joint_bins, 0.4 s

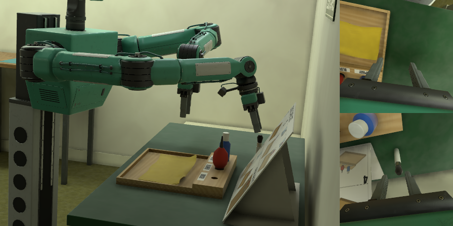R joints 93 6 -88 58 -101 78 -139, 786 21 153, 32 7 -94, -21 98 0, 40. L joints 106 25 -100 108 102 -83 93, 510 43 159, 0 -1 -100, -21 98 -1, 60. Torso joints 603. Base. Camera 1283 -1786 580, -41 89 -21, 90 43 7

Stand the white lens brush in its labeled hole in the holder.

128 123 128 120 128 127 125 92 128 128 128 128 128 128 128 139 128 128 128 128
